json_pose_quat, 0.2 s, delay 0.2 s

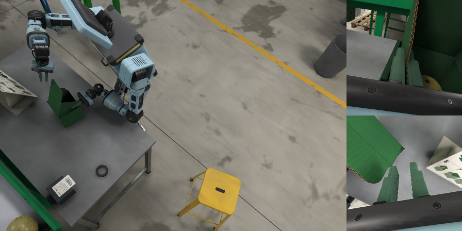R 492 -75 354, 34 9 -93, 83 -49 26, 20. L 433 67 162, 99 10 2, 10 -99 4, 2. Base. Camera 527 1043 1647, -35 -31 -88, -78 62 9
{"right": {"position": [0.492, -0.075, 0.354], "rotation": [0.051, 0.847, 0.501, 0.173], "gripper": 0.020}, "left": {"position": [0.433, 0.067, 0.162], "rotation": [0.020, -0.698, -0.051, -0.714], "gripper": 0.002}, "base": [0.000, 0.000, 0.000]}

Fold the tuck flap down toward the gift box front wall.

{"right": {"position": [0.503, -0.039, 0.365], "rotation": [0.066, 0.777, 0.615, 0.120]}, "left": {"position": [0.433, 0.067, 0.160], "rotation": [0.022, -0.703, -0.047, -0.709], "gripper": 0.000}}
